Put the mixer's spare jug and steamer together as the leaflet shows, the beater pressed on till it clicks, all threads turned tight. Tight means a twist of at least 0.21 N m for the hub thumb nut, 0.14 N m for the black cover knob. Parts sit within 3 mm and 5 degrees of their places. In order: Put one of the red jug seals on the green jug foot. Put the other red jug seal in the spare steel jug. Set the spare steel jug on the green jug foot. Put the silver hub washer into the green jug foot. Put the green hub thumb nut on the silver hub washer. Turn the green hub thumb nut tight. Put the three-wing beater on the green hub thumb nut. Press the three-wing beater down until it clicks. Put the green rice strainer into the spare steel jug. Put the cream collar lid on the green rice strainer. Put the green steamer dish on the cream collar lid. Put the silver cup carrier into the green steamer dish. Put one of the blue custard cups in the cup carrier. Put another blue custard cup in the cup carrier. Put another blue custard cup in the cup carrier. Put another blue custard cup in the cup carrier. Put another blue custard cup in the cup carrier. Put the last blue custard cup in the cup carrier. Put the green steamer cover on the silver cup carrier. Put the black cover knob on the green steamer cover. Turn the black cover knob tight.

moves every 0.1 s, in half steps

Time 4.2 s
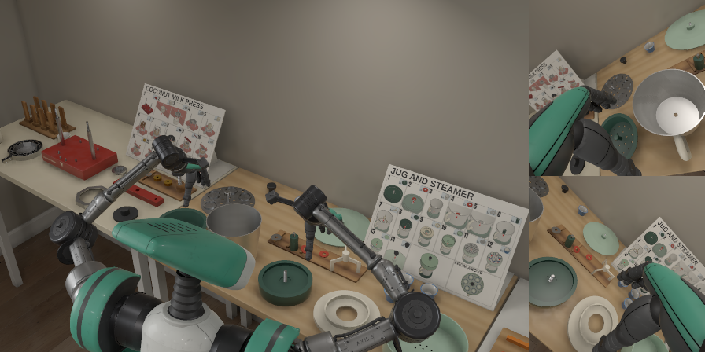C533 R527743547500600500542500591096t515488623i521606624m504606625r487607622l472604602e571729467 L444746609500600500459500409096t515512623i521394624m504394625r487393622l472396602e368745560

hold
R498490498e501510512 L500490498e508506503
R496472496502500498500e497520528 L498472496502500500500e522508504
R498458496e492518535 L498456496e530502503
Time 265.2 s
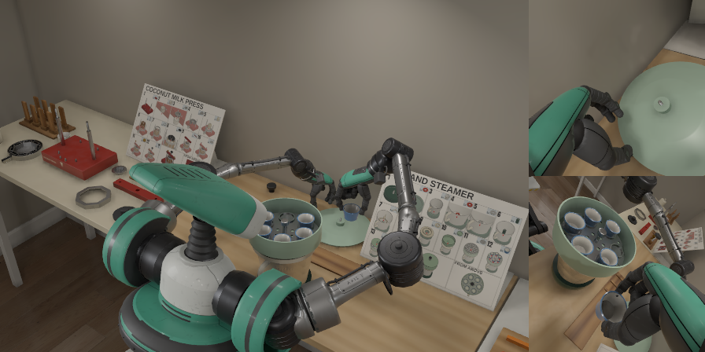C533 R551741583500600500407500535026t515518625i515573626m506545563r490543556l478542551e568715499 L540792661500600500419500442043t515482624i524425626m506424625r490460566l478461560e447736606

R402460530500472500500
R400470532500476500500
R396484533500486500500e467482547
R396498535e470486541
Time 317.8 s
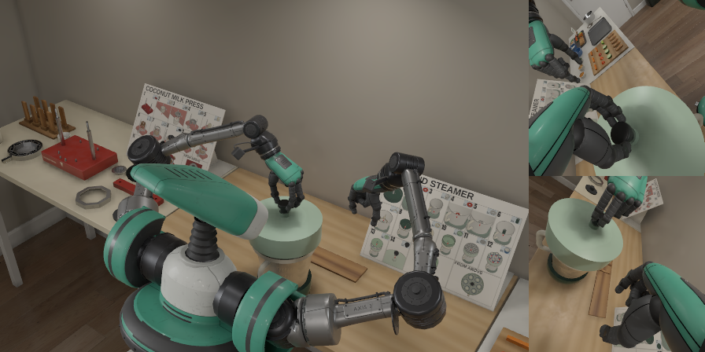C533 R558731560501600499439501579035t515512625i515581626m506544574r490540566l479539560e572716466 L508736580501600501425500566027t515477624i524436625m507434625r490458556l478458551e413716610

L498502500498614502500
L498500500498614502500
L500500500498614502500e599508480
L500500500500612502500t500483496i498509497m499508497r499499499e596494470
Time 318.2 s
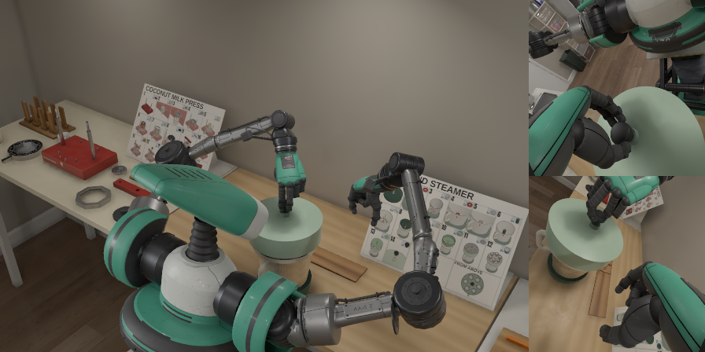C533 R558731560501600499439501579035t515512625i515581626m506544574r490540566l479539560e572716466 L507736580501600500495500600027t515477624i524436625m507434625r490458556l478458551e432720609

L498500500500596502500t500493499i499504499m500503499r500499500
L500500500500576502500t500501500i500499500m500499500r500501500e558470468
Re498492498 L500502498500564502500t500501500r500501500e527420457
L498500498502550502500t499501500i500499500m500498500e504386444
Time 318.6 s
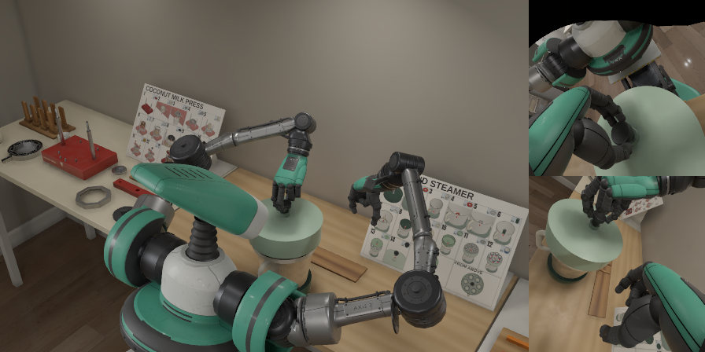C533 R558731560501600499439501579035t515512625i515581626m506544574r490540566l479539560e572715466 L507736580501600500547500588031t515480624i524434626m507433625r490458556l478458551e443712602

L498500500500492502500t499502500i500498500m500498500e475420469
L502496500500432500500t500503500i500495500m500495500r500500501e444478512
L500498502500398500500t500505500i500491500m500493500r500500503l500501501e425530546
L498496504498390500500t500502500r500501504l501502505e416550553
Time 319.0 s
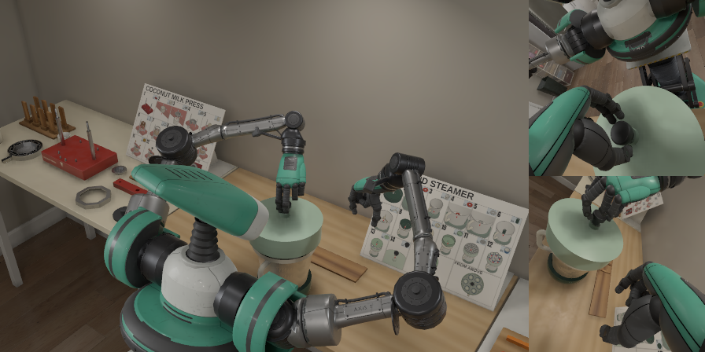C533 R558732560501600499439501579035t515512625i515581626m506544574r490540566l479539560e572716466 L508736580500600501504499600042t515484624i524427626m507427625r490458558l478459552e435705602

L500494502498390500500t500499500r500501507l500501504e413546543
L500494498498390500500r500501505l501502504
L502498496500390500500r500500504l501501504
L502496498500390498500r500500502e407472490
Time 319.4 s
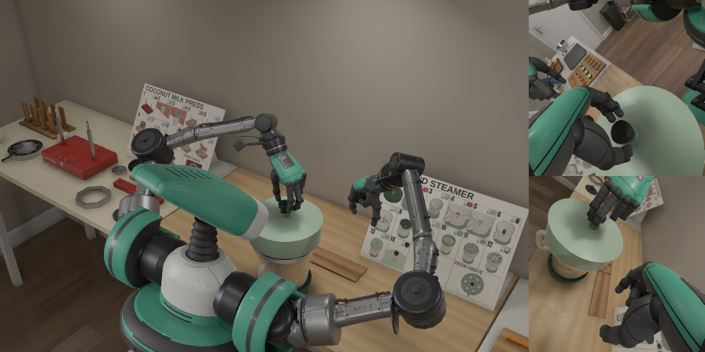C533 R558731560501600499439501579035t515512625i515581626m506544574r490540566l479539560e572716466 L508736580499600501433499574043t515482624i524425626m507425625r490460565l479461558e417709608

L500498500500390498500r500500502
L498498500498390498500l500500501e429452468
L500500500498390498500
L502498500500390498500
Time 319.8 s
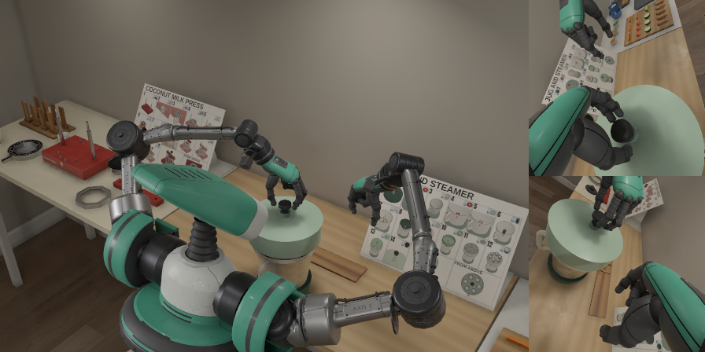C533 R558731560501600499439501579035t515512625i515581626m506544574r490540566l479539560e572716466 L508736581499600500400499506043t515482624i524425626m507425625r490460566l479461559e403700601

L502498500502390498500e500448462
L500498498502390500500e530468481
L502498500500390498500e559486496
L502498500500390498500e574478488
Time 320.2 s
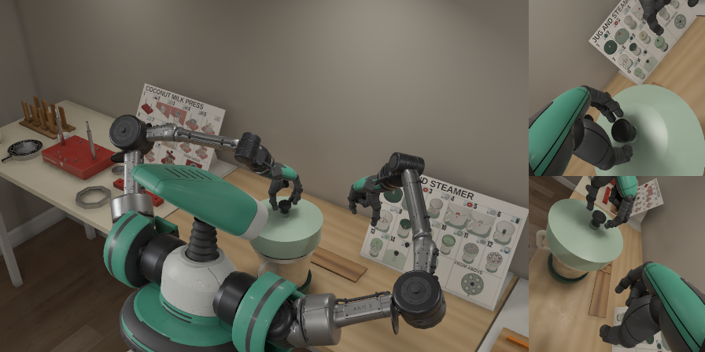C533 R558731560501600499439501579035t515512625i515581626m506544574r490540566l479539560e572715466 L508736581500600499424499435043t515482624i524425626m507425625r490460566l479461559e407692597

L502498500502390498500e587474477
L502496498502390500500
L502498496502390500500
L500498498502390500500e585460439
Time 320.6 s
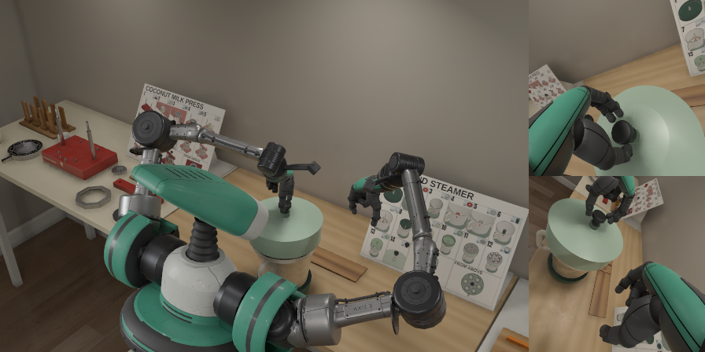C533 R558731560501600499439501579035t515512625i515581626m506544574r490540566l479539560e572716466 L508736581500600500491500400043t515482624i524425626m507425625r490460566l479461559e424686590

L500498498502390500500
L500498498500390500500t500497500i500503500m500503500e578484444
L500500498500390502500t500495500i500506500m500505500
L502498498502398502500t500495500m500505500e563502456
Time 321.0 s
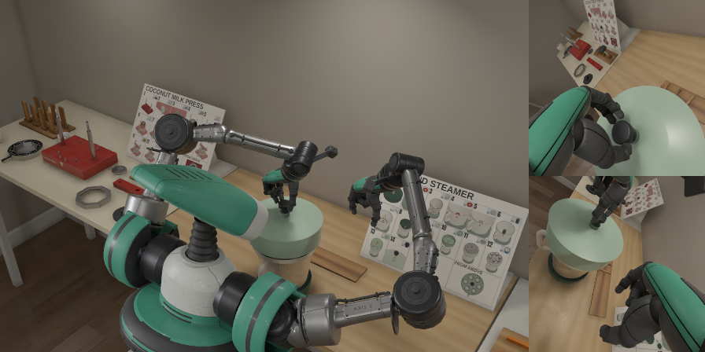C533 R558732560501600499439501579035t515512625i515581626m506544574r490540566l479539560e572716466 L508735581500600500564500423035t515479624i524429626m507429625r490460566l479461559e440682579

L502500498502436500500t500495500i500506500m500505500
L500498498500474500500t500501500i500506500m500505500
Li500506500m500501500
L498500500t501494499i499502499m500502499
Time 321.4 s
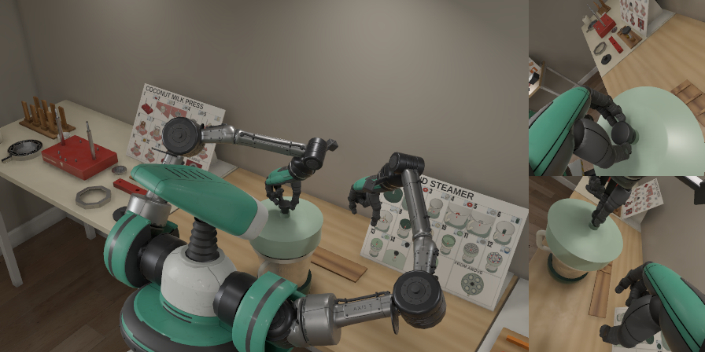C533 R558731560501600499439501579035t515512625i515581626m506544574r490540566l479539560e572716466 L508735581500600500578500437031t515479625i524434626m507432625r490460566l479461559e445682576

Lt501486497i499505498m499505498r500500498l500499498
Lt501483497i499506498m499506498r500500497l501500497
Lt501488497i499506498m500505498r500500497l501500497
L498500500500522500500t502483496i498509497m500508497r500500497l501500498e486492499
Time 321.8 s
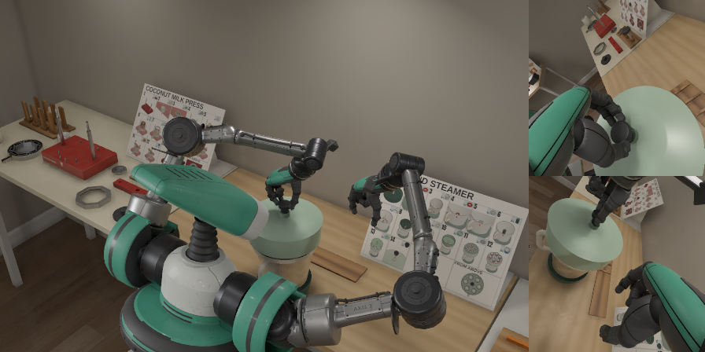C533 R558731560501600499439501579035t515512625i515581626m506544574r490540566l479539560e572716466 L508736581500600500577500436028t515476624i524434625m506433625r490460563l479461556e445682576

L498502502500562500500t502480495i498510497m500509497r500500497l500500498
L500502502500592498500t502479494i499511497m500510496r500500497l500500498
L500504502500600498500t501478494r500500497l500500498e434496535
L500504500500602500500t501475492i498513496m500511496r500500497l500499498
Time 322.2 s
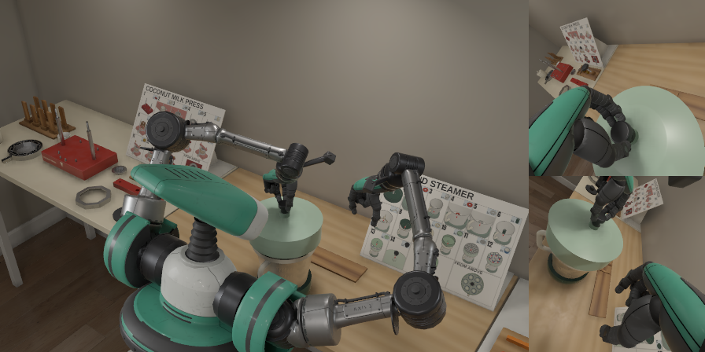C533 R558731559501600499439501579035t515512625i515581626m506544574r490540566l479539560e572716466 L508736581501600500525500403027t515476624i524435625m506434624r490460559l479461554e435681580

L500504500500602500500t502472491i498514496m499512496l500499498
L502504500500604500500t502471490m499513495r500499498e428540569
L500504500500604500500l500499499
L500504500500602498500
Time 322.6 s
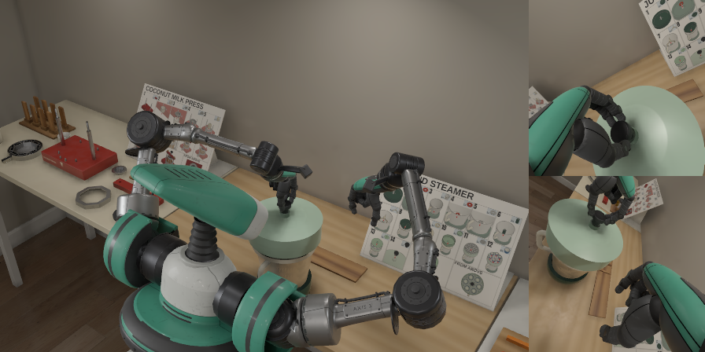C533 R558731560501600499439501579035t515512625i515581626m506544574r490540566l479539560e572715466 L508736581500600500453500412026t515475624i525435625m506434624r491459557l479459552e420687592

L502504500500602498500r499499499l500499499
L502502500498602500500
L502502500498604500500e453570543
L502500500498582498500r500498499
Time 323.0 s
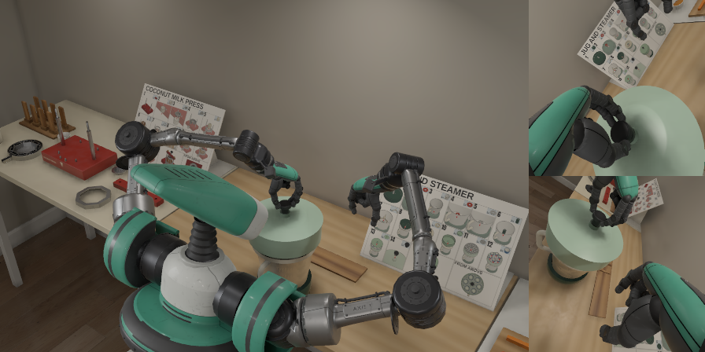C533 R558732560501600499439501579035t515512625i515581626m506544574r490540566l479539560e572716466 L508736580500600501406500465026t515475624i525435625m506434625r490458556l478458551e408701603

L502500500500542498500
hold
L502500500
hold
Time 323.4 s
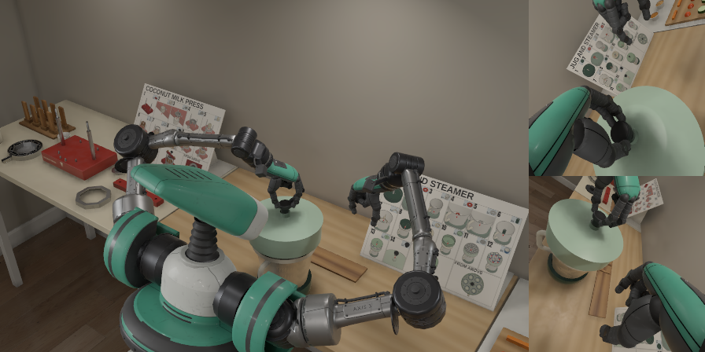C533 R558731560501600499439501579035t515512625i515581626m506544574r490540566l479539560e572716466 L508736580500600501403501475026t515475624i525435625m506434625r490457556l478458551e407704605

L502504500498506500500
L502508500498520500500
L500514500498530500500t501471490
L500520500500534502500
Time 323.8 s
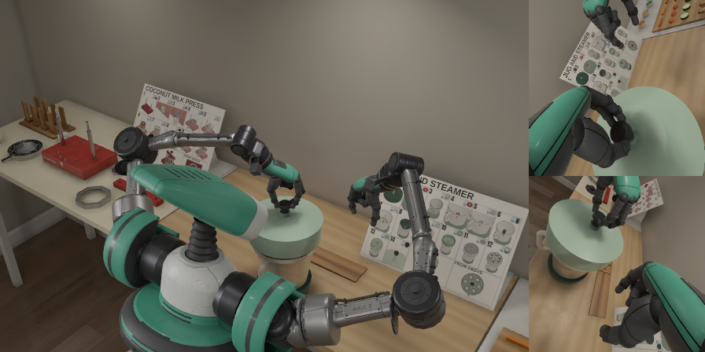C533 R557731559501600499439501579035t515512625i515581626m506544574r490540566l479539560e572716466 L508736580501600500401501489026t514475624i525435625m506434624r490457556l478458551e406707606

L502522500500534502500
L502526500500534502500t504471490
L502526502498534502500
L502528502498534504500
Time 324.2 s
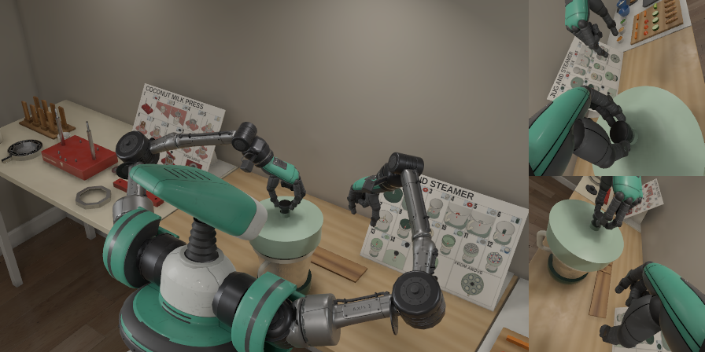C533 R557731559501600499439501579035t515512625i515581626m506544574r490540566l479539560e572716466 L508736580502600501401502513026t515476624i525435625m506434624r490457556l478458551e407711608

L502528502498534504500
L502530500500534502500
L502530502500534502500
L502528502500534504500
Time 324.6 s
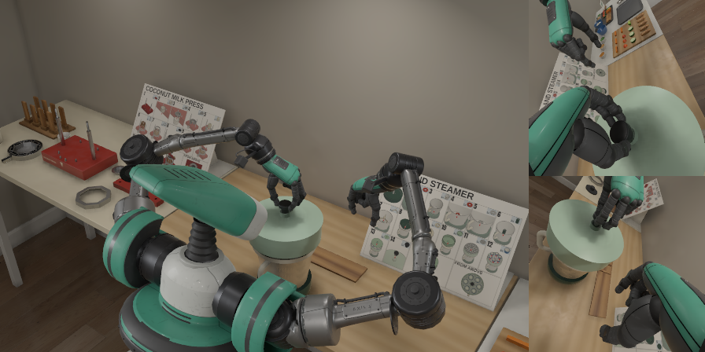C533 R557731559501600499439501579035t515512625i515581626m506544574r490540566l479539560e572716466 L508736580502600501407501535026t515476624i525435625m506434624r490457556l478458551e409715610

L504528502498534504500
L504530502498534504500
L504528502500534504500
L504528502500534502500
